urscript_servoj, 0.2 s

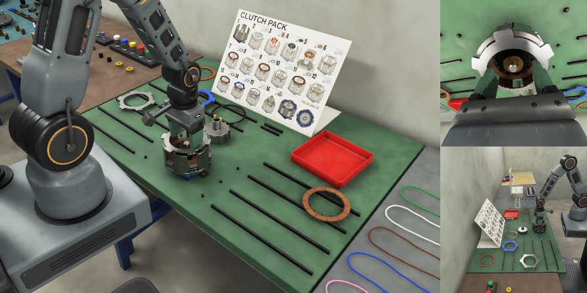R joints -8 20 133 1 27 0, 383 45 102, 0 0 -100, -12 99 0, 65. Torso joints 577. Base. Camera -63 -631 703, 50 60 -62, 76 -64 -1
servoj([-0.1347, 0.3467, 2.3216, 0.0094, 0.4725, 0.0052])
rq_move(78)
set_torso([0.577])
set_base([0.000, 0.000, 0.0000])

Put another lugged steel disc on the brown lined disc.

servoj([-0.1337, 0.3579, 2.3179, 0.0098, 0.4646, 0.0040])
rq_move(61)
set_base([0.000, 0.000, -0.0002])
